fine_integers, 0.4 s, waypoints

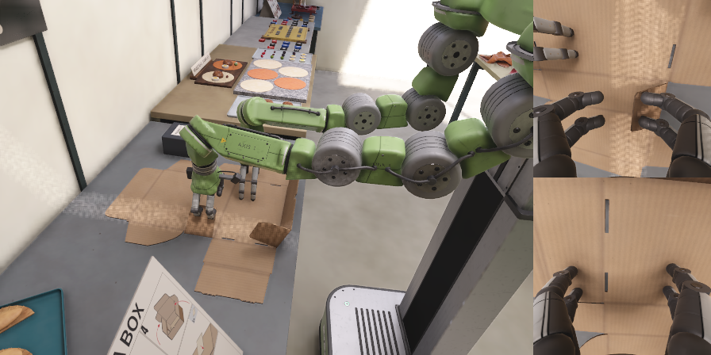R 568 -148 16, 0 0 -100, -3 100 0, 125, tips 18 -71 147, 18 70 147, -18 71 147, -18 -70 147. L 656 30 61, -1 -23 -97, 5 97 -23, 45, tips 18 31 131, 18 -31 130, -18 -31 131, -18 31 130. Base. Camera 471 764 697, 4 -81 -58, -99 -9 7
56772,-14839,1550,-441,31363,14,12518,1822,-7074,14669,1842,7044,14680,-1842,7078,14675,-1842,-7034,14666,65638,3016,6123,-795,-31188,3567,4548,1843,3055,13077,1842,-3093,13042,-1842,-3088,13054,-1842,3097,13044,0,0,0

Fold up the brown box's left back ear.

56872,-15428,3831,-479,31399,-43,9762,1816,-5671,14673,1842,5434,14679,-1842,5418,14690,-1842,-5424,14666,63973,5060,11510,-874,-31273,2438,5922,1843,3917,14037,1842,-3959,14208,-1842,-3954,14220,-1842,3966,14212,4,1,2
